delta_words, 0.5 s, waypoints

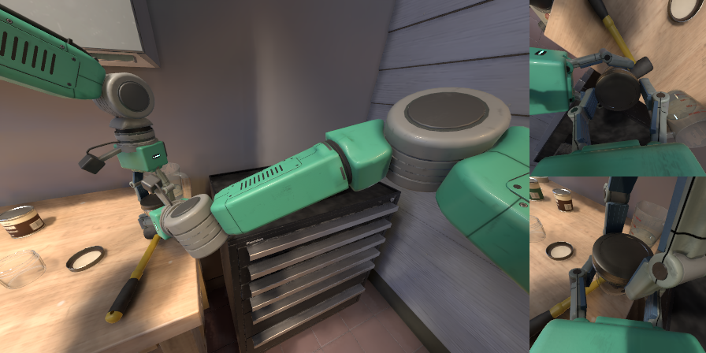R -253 268 350, -70 36 62, 66 0 75, 57. L -249 228 346, 0 100 0, -95 0 30, 65. Base. Head 0 26. Camera 1258, 0 44 90, 100 0 0

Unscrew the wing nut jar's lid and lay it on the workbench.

R right 0 tipaway 0 close 10 L right 2 up 1 ccw 58 close 9 B500500500
